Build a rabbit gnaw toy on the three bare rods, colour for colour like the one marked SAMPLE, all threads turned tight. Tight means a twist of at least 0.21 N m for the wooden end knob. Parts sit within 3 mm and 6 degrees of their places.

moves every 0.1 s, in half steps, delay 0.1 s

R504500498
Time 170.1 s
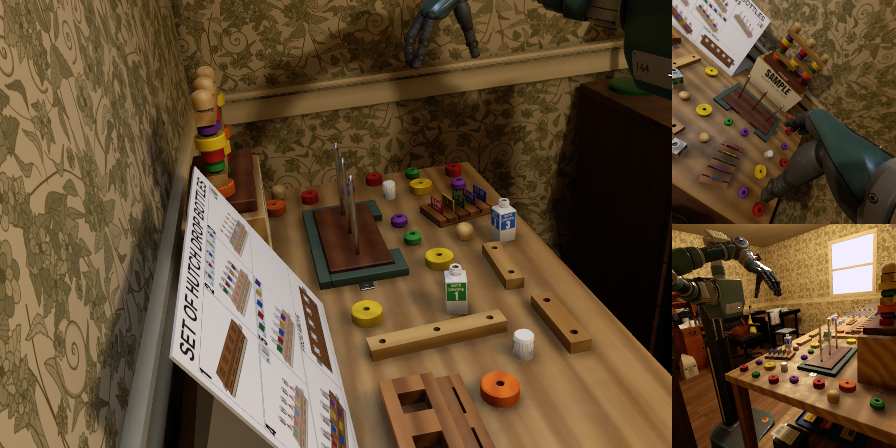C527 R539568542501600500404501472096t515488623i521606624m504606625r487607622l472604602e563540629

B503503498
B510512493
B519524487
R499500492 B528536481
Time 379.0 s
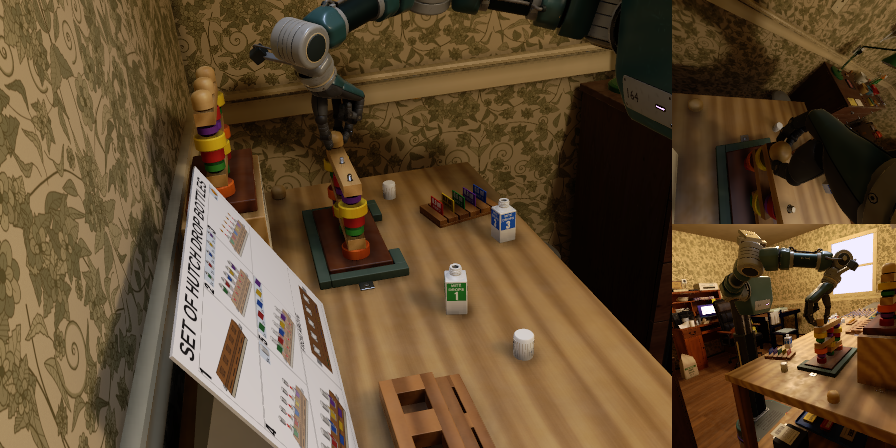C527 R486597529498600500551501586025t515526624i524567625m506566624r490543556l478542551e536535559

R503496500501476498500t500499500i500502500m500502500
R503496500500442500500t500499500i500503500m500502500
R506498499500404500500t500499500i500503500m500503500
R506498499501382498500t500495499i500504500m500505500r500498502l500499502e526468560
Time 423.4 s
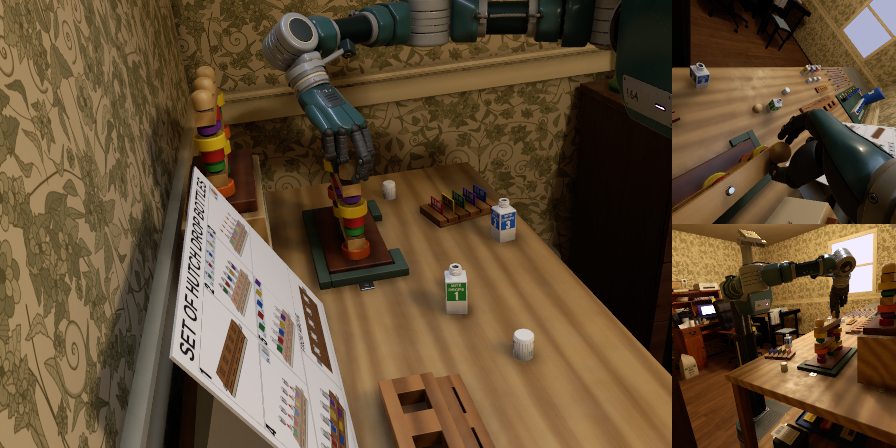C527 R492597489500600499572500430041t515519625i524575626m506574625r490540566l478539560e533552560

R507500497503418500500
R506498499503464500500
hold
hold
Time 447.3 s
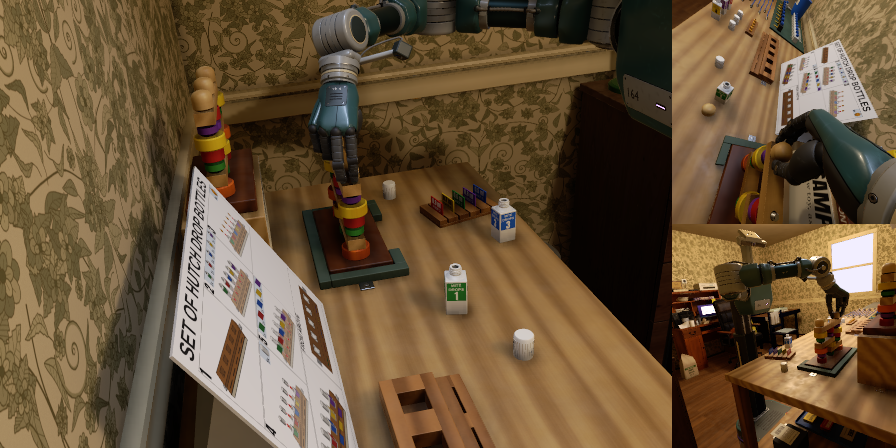C527 R493598489501600501466501406024t514527624i524565626m506566625r490542557l478541552e542548582

R503496500499602502500
R501496498499604502500
R502496497500604500500
R501496498500602500500
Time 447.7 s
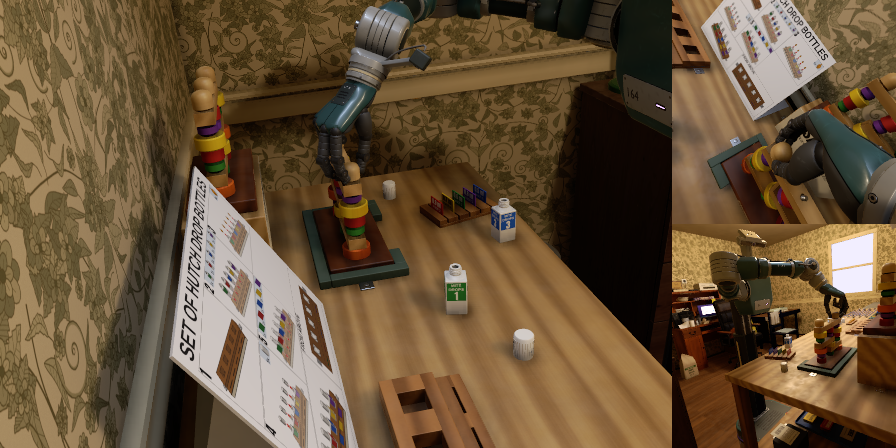C527 R493598489502600499418501443024t515527624i524565626m506566625r490542556l478541551e542542581

R501496498500602500500
R501496498500602500500
R502496497500604500500
R504496498500602500500
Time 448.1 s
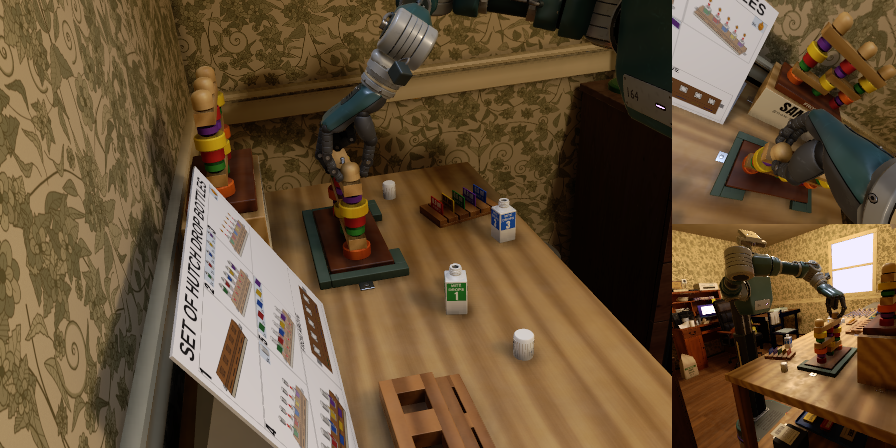C527 R493598489501600498401501511024t515526624i524564626m506566625r490542556l478541551e537539568

R504496498500602500500
R504496498500602500500
R505496496500602500500
R505496496500602500500
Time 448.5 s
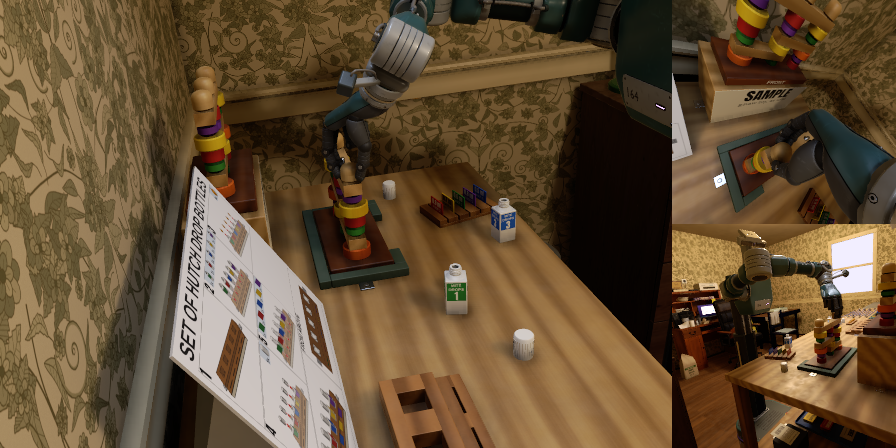C527 R492598489498600497439501579024t514526624i524564626m506566625r490542556l478541551e533542547

R507498497500602497500
R506498499500600497500
R505496496500574500500
R505496496500536500500
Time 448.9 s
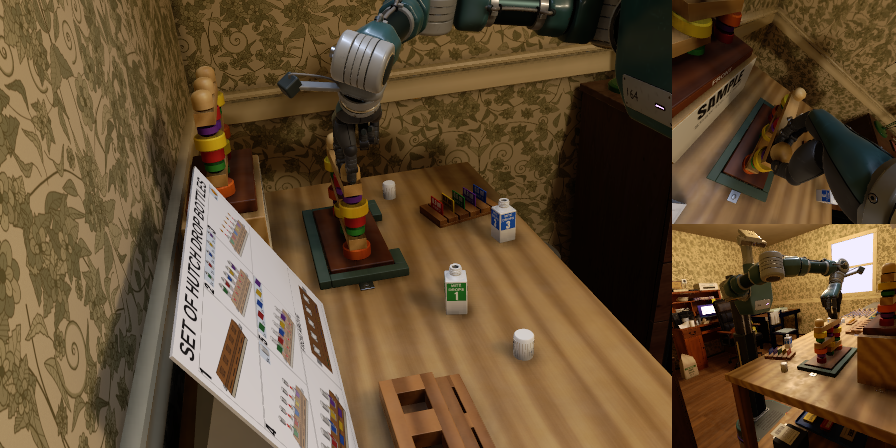C527 R492598489497600499496501600024t515526624i524565626m506566625r490542556l478541551e534540536

hold
hold
R504496498500496500500t503519495m500491497r500501500l500501500e505488493
R504496498500490500500t501508498i499495499m500496499e505482493
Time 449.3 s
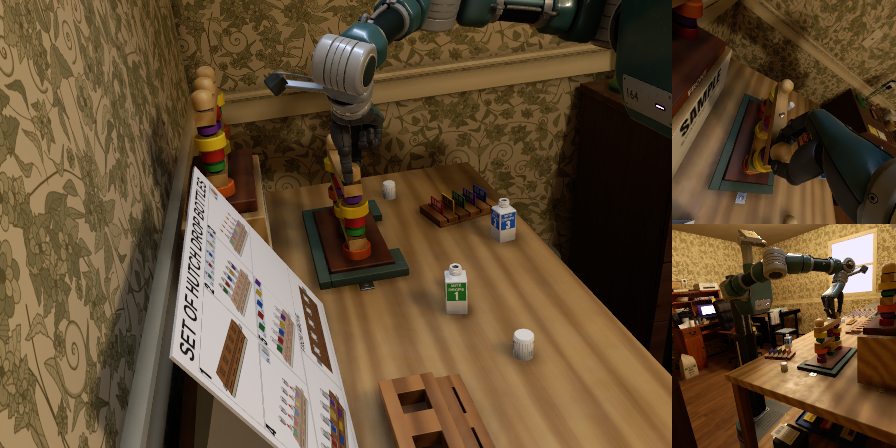C527 R492598489497600500512501599024t515526624i524565626m506566625r490542556l478541551e534538532

R504496498500486500500t499500500i500501500m500501500r500499500l500499500e505480496
R504496498500476500500t499499500i500501500r500499500l500499500e506474502
R502498497500438500500t499499500i500501500m500502500e512452521
R501498498500400500500t499498500i500501500m500502500
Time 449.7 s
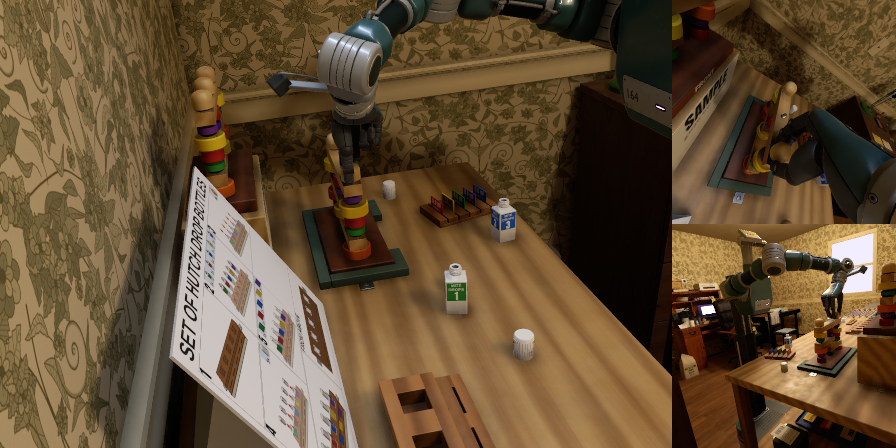C527 R493597489498600500502500600028t516525625i525567626m506568625r490541556l478541551e536533532

R502498501502378501500t500496500i500503500m500503500
R502500501502374501500t500494500i499509499m500507500r500499502l500500503
R500500500502374501500t500496500i499507499m500505500r500499506l501499503
R501500498503374500500r500499505l501498506e514498611
